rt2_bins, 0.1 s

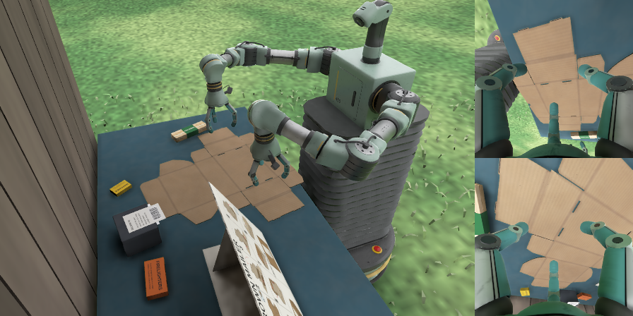R 571 -164 113, -2 13 -99, -10 99 13, 92, tips 0 -53 147, 48 27 147, -47 27 147. L 520 210 131, -10 -8 -99, 89 44 -13, 92, tips 0 52 147, 48 -28 147, -48 -27 147. Base. Camera 866 1004 853, -24 -76 -61, -95 32 -3

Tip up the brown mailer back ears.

0 134 127 125 129 128 129 107 128 129 128 126 127 128 129 128 128 133 127 123 127 130 149 107 128 127 128 127 129 128 129 128 128 128 128 128
